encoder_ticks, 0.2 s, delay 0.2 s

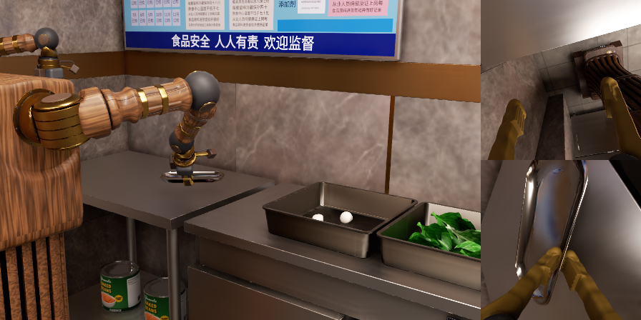R joints 103 25 50 94 -127 -23 153, 591 -65 63, 53 40 -74, -58 -47 -67, 1. L joints 131 66 71 115 112 99 -132, 381 322 286, 0 0 -100, 0 -100 0, 100. Torso joints 335. Camera -622 -1225 536, 76 60 -24, 62 -79 0
3217,2329,2616,3117,602,1792,3784,1,3541,2797,2851,3358,3318,3178,550,100,335

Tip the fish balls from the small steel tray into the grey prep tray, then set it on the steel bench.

3142,2256,2661,3039,628,1763,3759,0,3539,2797,2852,3358,3318,3178,550,100,335
